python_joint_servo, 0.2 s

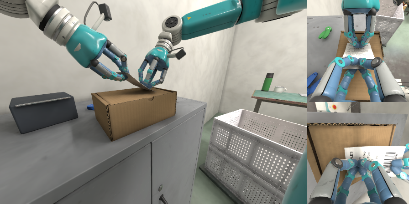R joints 94 86 -93 110 -45 58 163, 424 -260 1006, -1 57 -82, 71 58 40, 5, tips 0 -10 121, 6 0 123, 0 8 122, -7 0 122. L joints 85 18 -61 87 -92 49 -52, 426 -187 1040, 2 -79 -61, -70 -44 56, 2, tips 0 7 121, 8 0 121, 0 -9 121, -8 0 121. Torso joints 414. Base. Head -40 17. Camera 149 -60 1051, 73 -62 -30, -65 -76 0
right.servo_j([1.637, 1.506, -1.617, 1.922, -0.793, 1.014, 2.841])
right.gripper.move(0.005)
right.move_thumb(0.000, -0.010, 0.121)
right.move_index(0.006, 0.000, 0.123)
right.move_middle(0.000, 0.008, 0.122)
right.move_ring(-0.007, 0.000, 0.122)
left.servo_j([1.482, 0.310, -1.065, 1.515, -1.604, 0.851, -0.910])
left.gripper.move(0.002)
left.move_thumb(0.000, 0.007, 0.121)
left.move_index(0.008, 0.000, 0.121)
left.move_middle(0.000, -0.009, 0.121)
left.move_ring(-0.008, 0.000, 0.121)
torso.move(0.414)
base.move(0.000, 0.000, 0.000)
head.move(-0.701, 0.302)

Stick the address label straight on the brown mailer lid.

right.servo_j([1.617, 1.497, -1.623, 1.928, -0.805, 0.987, 2.836])
right.gripper.move(0.000)
right.move_thumb(0.000, -0.009, 0.121)
right.move_index(0.002, 0.000, 0.121)
right.move_middle(0.000, 0.005, 0.121)
right.move_ring(-0.004, 0.000, 0.121)
left.servo_j([1.441, 0.332, -1.082, 1.546, -1.622, 0.832, -0.920])
left.gripper.move(0.000)
left.move_thumb(0.000, 0.003, 0.119)
left.move_index(0.003, 0.000, 0.119)
left.move_middle(-0.001, -0.007, 0.120)
left.move_ring(-0.005, -0.002, 0.120)
